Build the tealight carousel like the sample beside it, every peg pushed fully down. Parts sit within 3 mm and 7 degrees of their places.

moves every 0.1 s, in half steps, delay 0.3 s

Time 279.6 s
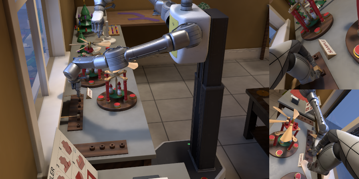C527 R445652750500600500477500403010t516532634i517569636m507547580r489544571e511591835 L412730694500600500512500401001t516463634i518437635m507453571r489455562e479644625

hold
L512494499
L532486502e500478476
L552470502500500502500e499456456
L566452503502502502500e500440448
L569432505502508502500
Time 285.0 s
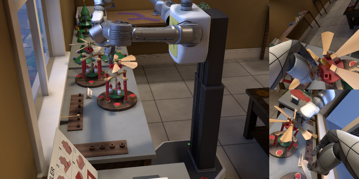C527 R445652750500600500477500403010t516532634i517569636m507547580r489544571e511591835 L464676699498600504459503409002t516462634i518437635m507451567r489453560e487603598

Lt504490497
Lt503493498i501508497
Lt501498499i500503499
Lt500501500i500499500
L504496498
Li500499500
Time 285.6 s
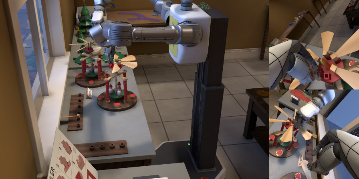C527 R445652750500600500477500403010t516532634i517569636m507547580r489544571e511591835 L464676699498600504459503409002t516462634i518437635m507451567r489453560e487603598

L502490498t500501500i500499500
L502484498t500503500i500497500
L502470498e502484502
L500460496i499497500m500500502r500501503e504480500
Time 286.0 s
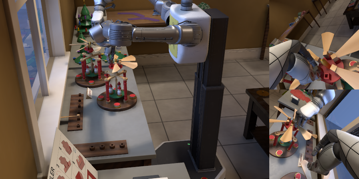C527 R445652750500600500477500403010t516532634i517569636m507547580r489544571e511591835 L464676699498600504459503409005t516464634i518435636m507451567r489453560e487603598

L484466475500496500500m500503505r500501505e509488487
L467486452500492498500m500502509r500501506e512506475
L451514433500488498500m500501505r500501506e514522467
L445536426500486500500t500501501r500502505e512528469
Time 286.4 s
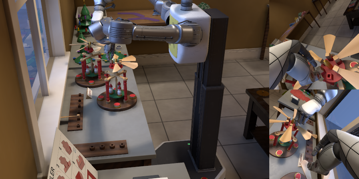C527 R445652750500600500477500403010t516532634i517569636m507547580r489544571e511591835 L463670699498600504459503409009t516467634i517432636m507451568r489453561e488600598

L445552424498484500500m499500502r500502504e510536471
L447558427498482500500e508538475
L449562431498480500500
L449564433498482500500m500500502r500500501
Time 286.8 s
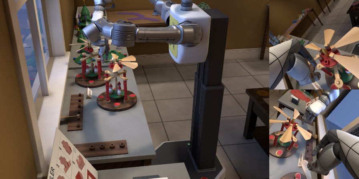C527 R445652750500600500477500403010t516532634i517569636m507547580r489544571e511591835 L454672687499600504466503406009t516467634i517431636m507453575r489455569e491602592

L451566433498482500500m500500502
L451568433498482500500m500500502
L451570435498482500500m500500502e500540498
L452570437498482500500m500499502
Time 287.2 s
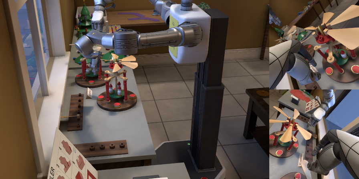C527 R445652750500600500477500403010t516532634i517569636m507547580r489544571e511591836 L443685673499600503478503402009t515468635i517431636m506453577r489457571e493610586

L454570437498482502500
L453572435498482502500
L454572437498482500500
L456574441498482500500e493554519
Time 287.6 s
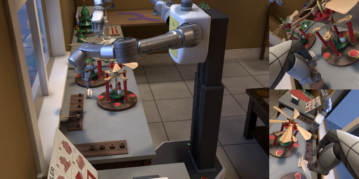C527 R445652750500600500477500403010t516532634i517569636m507547580r489544571e511591835 L433699659500600502491502400009t515468635i517431636m507453579r489456571e493619585

L460576447498482500500e488554527
L467576456498484502500
L480566471498488502500
L491550485
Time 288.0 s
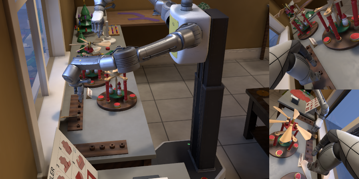C527 R445652750500600500477500403010t516532634i517569636m507547580r489544571e511591836 L423715646500600501503501400009t515468635i517431636m507453580r489456571e493630586

L498524496
hold
L502498502
L504498500
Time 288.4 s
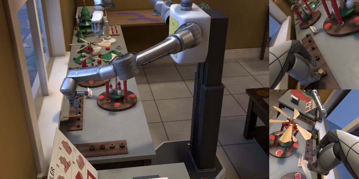C527 R445652750500600500477500403010t516532634i517569636m507547580r489544571e511591836 L418729640500600500512500401009t515468635i517431636m507453580r489456571e492640590

L504500500
L504508498
L506518500
L506522500
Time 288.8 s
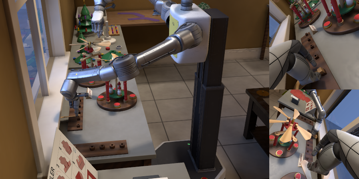C527 R445652750500600500477500403010t516532634i517569636m507547580r489544571e511591836 L418730640500600500512500401009t515468635i517431636m507453580r489456571e492641591

L504520500500498500500
hold
hold
hold
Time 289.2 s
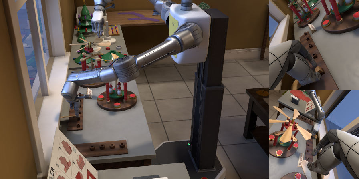C527 R445652750500600500477500403010t516532634i517569636m507547580r489544571e511591836 L418733640500600500512500401009t515468635i517431636m507453580r489456571e492643591

hold
hold
hold
L502498502
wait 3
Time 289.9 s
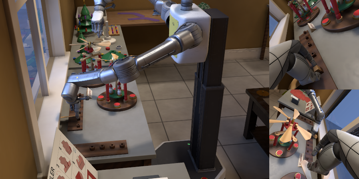C527 R445652750500600500477500403010t516532634i517569636m507547580r489544571e511591836 L418735640500600500513500401009t515468635i517431636m507453580r489456571e492644592

Lt501495500i500504500
Lt501494500i500506500
Lt501494500i500506500
Lt500499500i500506500
Lt500497499i500503499
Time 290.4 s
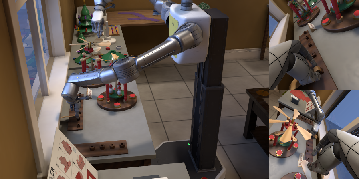C527 R445652750500600500477500403010t516532634i517569636m507547580r489544571e511591836 L418735640500600500513500401008t516467635i517432636m507453580r489456571e492644592

Lt501492497i501507497m500500498r500500498
Lt502487496i502510496m500500496r500500497
Lt501487496i502511496r500500497
L504492500t501488496m500500497r500500497
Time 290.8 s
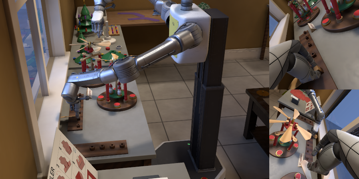C527 R445652750500600500477500403010t516532634i517569636m507547580r489544571e511591836 L418735640500600500513500401003t516464635i517437636m507453580r489456571e492644592

L504482500t501488496m500500497r500500497e494490502
L502476500t501488496m500500497r500500497e494484502
L502474498t501489497m500500497r500500497
L504482498t501489497m500500497r500499497
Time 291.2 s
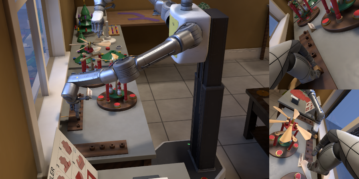C527 R445652750500600500477500403010t516532634i517569636m507547580r489544571e511591836 L418735640500600500513500401001t516462634i517437635m507452576r489456568e492644592

hold
L502494500t501488496m500500497r500499497
L502496500t501488496m500500497
Lt501488496i502511496m500500497r500499498
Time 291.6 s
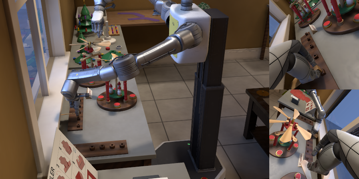C527 R445652750500600500477500403010t516532634i517569636m507547580r489544571e511591836 L418730640500600500513500401001t516462634i517437635m507452573r489456564e492640590

Lt501489497m500499498
hold
L514494499
L534488502
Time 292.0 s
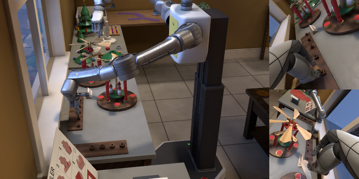C527 R445652750500600500477500403010t516532634i517569636m507547580r489544571e511591836 L418730640500600500513500401001t516462634i517437635m507452569r489455561e492640590

L558472504
L578456503502498502500e534446440
L585438506500494502500
L579426515500488502500
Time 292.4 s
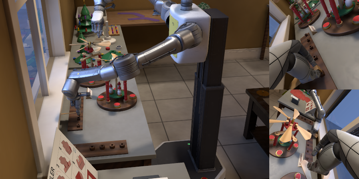C527 R445653750500600500477500403010t516532634i517569636m507547580r489544571e511591836 L421729640500600500513500401002t516462634i518437635m507451568r489454561e494639587

L568416529500482502500
L557418544500480502500e517404487
L550418557500482502500e505398508
L546420563502482500500
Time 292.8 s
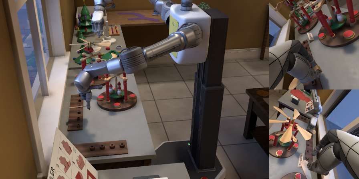C527 R445652750500600500477500403010t516532634i517569636m507547580r489544571e511591836 L436718642498600500517500401002t516462634i518437635m507451568r489454561e502623575

L543420567502480500500
L543420569502480502500e508470501
L541422571502480502500
L537424570502480502500
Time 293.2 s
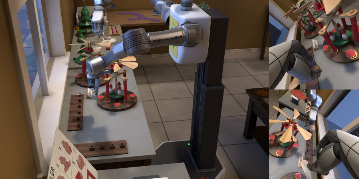C527 R445652750500600500477500403010t516532634i517569636m507547580r489544571e511591835 L446701652496600499530500405002t516462634i518437635m507451568r489454561e504602575

L535426574500480502500
L535428578500480502500
L538434580500480502500
L540444581502482502500
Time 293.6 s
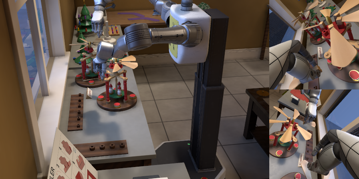C527 R445652750500600500477500403010t516532634i517569636m507547580r489544571e511591835 L454685667495600499543501410002t516462634i518437635m507451568r489454561e506599574

L539462569502486502500
L532486552502492502500
L520500531500496502500
L511504513500498500500
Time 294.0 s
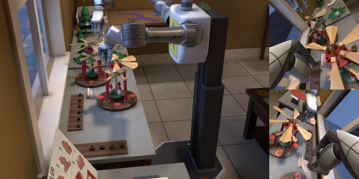C527 R445652750500600500477500403010t516532634i517569636m507547580r489544571e511591835 L461672683494600498555502416002t516462634i518437635m507451568r489454561e500598580

hold
hold
hold
hold
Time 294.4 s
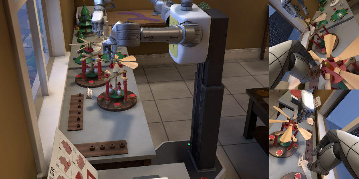C527 R445653750500600500477500403010t516532634i517569636m507547580r489544571e511591835 L465670691493600498559502419002t516462634i518437635m507451568r489454561e495600585

hold
L502500496
hold
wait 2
L504500500498498502500
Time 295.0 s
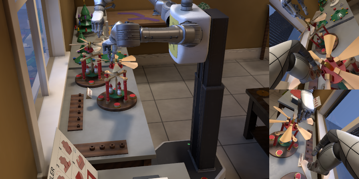C527 R445652750500600500477500403010t516532634i517569636m507547580r489544571e511591835 L465670691493600498559502419002t516462634i518437635m507451568r489454561e495600585

L506504502496494504500
L506508502
L504510500
hold
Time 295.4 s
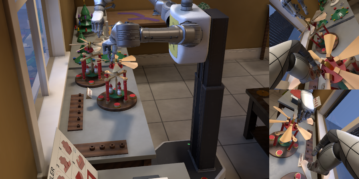C527 R445652750500600500477500403010t516532634i517569636m507547580r489544571e511591835 L465671691492600497559502420002t516462634i518437635m507451568r489454561e495601585

Lt503488496r500499499
L502500498
Le498494506
hold
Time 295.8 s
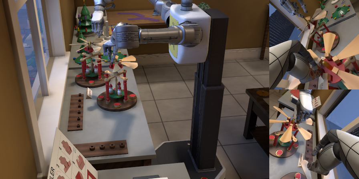C527 R445652750500600500477500403010t516532634i517569636m507547580r489544571e511591835 L465672691491600496561502421002t516462634i518437635m507451568r489454561e494603586

hold
L502506498502502498500
L500512496506504496500
L498516494508504495500
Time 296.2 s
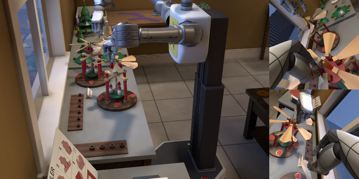C527 R445652750500600500477500403010t516532634i517569636m507547580r489544571e511591835 L465673691491600496561502421001t517462634i518437635m507451568r489453560e494602587

L498512494506504498500
L500506496504502498500
L502502498
hold
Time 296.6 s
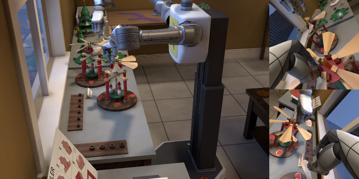C527 R445652750500600500477500403010t516532634i517569636m507547580r489544571e511591835 L465675691494600500559503419001t517462634i518437635m507451568r489453560e495604585

L502500498t503489497
hold
hold
Lt503489497
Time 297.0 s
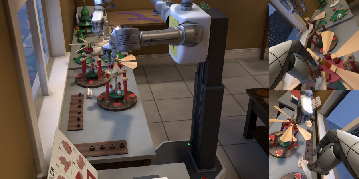C527 R445652750500600500477500403010t516532634i517569636m507547580r489544571e511591835 L464676691495600501558504419001t517462634i518437635m507451568r489453560e495605584

Lt504489497
Lt503491498i501508498
Lt501497499i500503499
L500500498502500498500t500501500i500499500
hold
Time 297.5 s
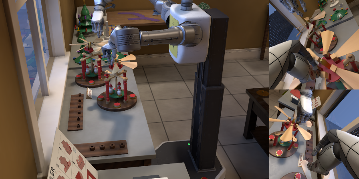C527 R445652750500600500477500403010t516532634i517569636m507547580r489544571e511591835 L464676691495600501559504419002t516462634i518437635m507451568r489453560e495605584

Lt500501500
Lt500501500i500499500
L504498498t500503500i500497500
L504492498t499503500i499496500
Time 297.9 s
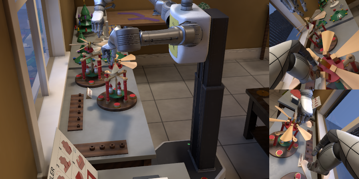C527 R445652750500600500477500403010t516532634i517569636m507547580r489544571e511591835 L464676691496600502559504419004t516464634i518435636m507451568r489453560e495605584

L504486500498500502500m500500502r500501503
L504480500i499499500m500502507r500502505
L506476500t500501500m500501505r500501507
L504470498500500502500m500502505r500501506
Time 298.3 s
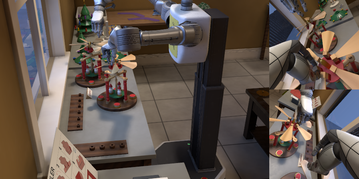C527 R445652750500600500477500403010t516532634i517569636m507547580r489544571e511591835 L464676691496600501559504419009t516467634i517432636m507451568r489453560e495605584

L502466498m500502504r500501506
L502478498m500501504
L504490500
Lm500499502
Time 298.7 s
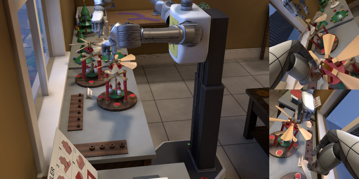C527 R445652750500600500477500403010t516532634i517569636m507547580r489544571e511591835 L464671691494600501559504419009t516467634i517431636m507454575r489455568e496601584

Lm500499502r500500501
L502498498500502500500t500501500i500499500
L502496498500508500500m500499502
L502492498500516500500
L504490498500526498500
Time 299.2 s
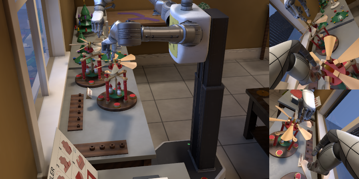C527 R445652750500600500477500403010t516532634i517569636m507547580r489544571e511591835 L464669691494600501558504419009t516468634i517431636m507454579r489456571e497599584

L504486498500534498500
L506486500500538498500e509442515
L508488501500538498500
L508490503500538498500
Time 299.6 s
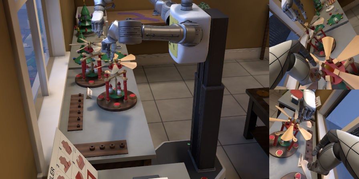C527 R445652750500600500477500403010t516532634i517569636m507547580r489544571e511591835 L465668691495600501549503413011t515469634i517430636m507453580r489456571e498595584

L508492503500538498500
L510494505498538498500
L512498505498538498500
L514502505498538498500
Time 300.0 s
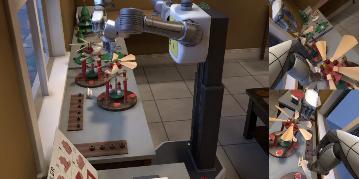C527 R445652750500600500477500403010t516532634i517569636m507547580r489544571e511591835 L466666691497600502524503403011t515469634i517430636m507453580r489456571e499584588

L512502503498540498500
L512502503498540498500e477542510
L512504503498538498500e477540514
L512504505500538498500e477538516
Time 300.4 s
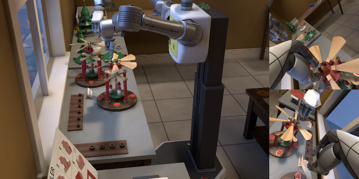C527 R445652750500600500477500403010t516532634i517569636m507547580r489544571e511591835 L467665693498600502498502400011t515469634i517430636m507453580r489456571e497585591

L512504505500536500500
L508506503498528500500
L506506500498520500500
L504504498
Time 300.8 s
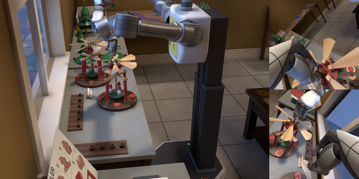C527 R445652750500600500477500403010t516532634i517569636m507547580r489544571e511591835 L469666694500600501471501404011t515469634i517430636m507453580r489456571e493592593

L504500498500504500500
hold
hold
L504510500
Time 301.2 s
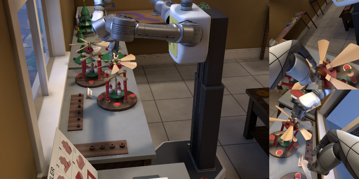C527 R445653750500600500477500403010t516532634i517569636m507547580r489544571e511591835 L470667694500600500456500410011t515469634i517430636m507453580r489456571e490596595

L504520500
L504524498
L502520498
L502512500
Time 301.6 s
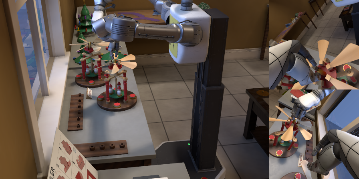C527 R445652750500600500477500403010t516532634i517569636m507547580r489544571e511591835 L470668695500600500456500410011t515469634i517430636m507453580r489456571e490597595

hold
hold
hold
Lt501496500i500504500
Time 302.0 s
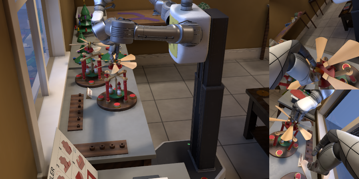C527 R445652750500600500477500403010t516532634i517569636m507547580r489544571e511591835 L470672695500600500456500410011t515469634i517430636m507453580r489456571e489599596

Lt501494500i500506500
Li500506500
Lt501495500i501506500
Lt500498499i500503499
Lt500494498i501507498m500500498r500500499
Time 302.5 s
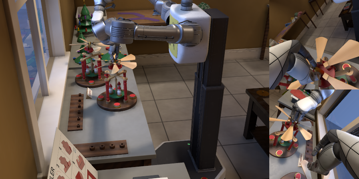C527 R445652750500600500477500403010t516532634i517569636m507547580r489544571e511591835 L470673695500600500456500410006t516465634i517433636m507453580r489456571e489599596

Lt501490496i502510496m500500496r500500497
Lt501488496i502511496
L504498500498500502500t501488496i502512496m500500497r500500497
L506498504496500506500t501488497m500500497r500500497
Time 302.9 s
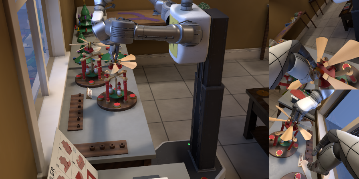C527 R445652750500600500477500403010t516532634i517569636m507547580r489544571e511591835 L470673695500600500456500410003t516464634i517436636m507453580r489456571e489599596

L506498506494500506500t501488497m500500497r500500497
Lt501488497m500500497r500500497
Lt501488496m500500497r500499497
Lt501489496m500500497r500499497
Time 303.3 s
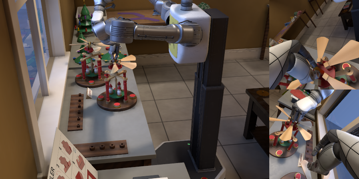C527 R445652750500600500477500403010t516532634i517569636m507547580r489544571e511591835 L470673695498600499456498410002t516463634i517437635m507452576r489456567e489598596

hold
L504500498500498500500t501489497m500500497r500499497
L502500500500494500500
hold
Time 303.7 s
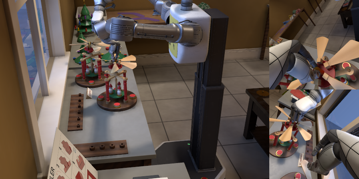C527 R445652750500600500477500403010t516532634i517569636m507547580r489544571e511591835 L470673696497600497456496410002t516463634i517437636m507452572r489455563e488597597

L502500500t501488496m500499498r499499499
hold
hold
hold
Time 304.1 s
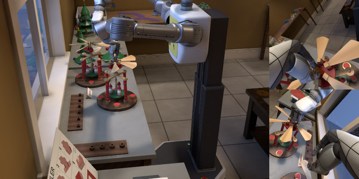C527 R445652750500600500477500403010t516532634i517569636m507547580r489544571e511591835 L470673696497600497459496409002t516463634i517437636m507452569r489454560e489597597

L504500498504498500500e502500496
L504500496506498502500
hold
hold
